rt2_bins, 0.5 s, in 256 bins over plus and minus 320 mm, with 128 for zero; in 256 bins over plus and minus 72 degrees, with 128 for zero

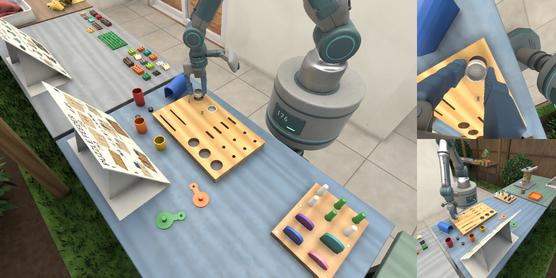R 351 -318 71, -6 9 -99, -70 70 10, 41. Base. Camera 853 294 729, -42 -47 -78, -76 65 1

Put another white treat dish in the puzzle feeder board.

0 128 128 125 128 128 128 156 128 128 128
